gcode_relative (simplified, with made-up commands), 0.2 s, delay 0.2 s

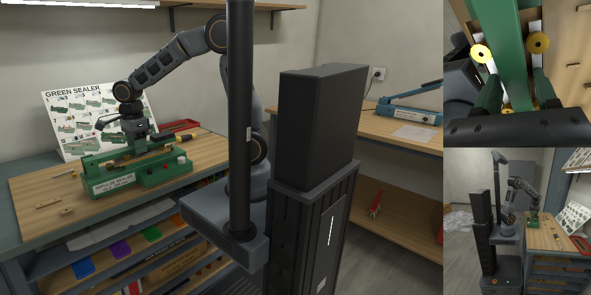R 355 224 122, -1 0 -100, 100 -4 -1, 48. Base. Camera -452 576 467, 68 -62 -39, -68 -74 -2

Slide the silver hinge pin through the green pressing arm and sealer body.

G91 G1 X0.8 Y0.5 Z20.1
